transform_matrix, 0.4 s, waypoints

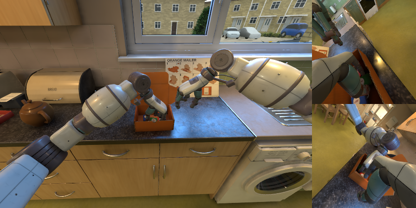R 734 -151 139, 18 1 -98, -8 100 0, 31, tips 21 22 153, 22 94 155, 8 54 93. L 735 10 29, 9 22 -97, -8 97 21, 22, tips 21 -29 153, 23 -86 154, 9 -56 78. Base. Head 0 34. Camera 228 1 489, 83 0 -56, 0 -100 0
right matrix: -0.981 -0.077 0.179 0.734 -0.076 0.997 0.012 -0.151 -0.179 -0.001 -0.984 0.139; gripper: 0.031; thumb: 0.021 0.022 0.153; index: 0.022 0.094 0.155; middle: 0.008 0.054 0.093
left matrix: -0.993 -0.075 0.090 0.735 -0.054 0.974 0.220 0.010 -0.105 0.214 -0.971 0.029; gripper: 0.022; thumb: 0.021 -0.029 0.153; index: 0.023 -0.086 0.154; middle: 0.009 -0.056 0.078
base: 0.000 0.000 0.000
head: -0.001 0.593

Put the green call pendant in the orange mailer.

right matrix: -0.982 -0.077 0.171 0.734 -0.077 0.997 0.010 -0.151 -0.171 -0.003 -0.985 0.139; middle: 0.008 0.054 0.094
left matrix: -0.994 -0.061 0.094 0.736 -0.056 0.997 0.052 0.007 -0.097 0.047 -0.994 0.019; gripper: 0.006; thumb: 0.022 -0.044 0.150; index: 0.024 -0.073 0.151
head: -0.003 0.593
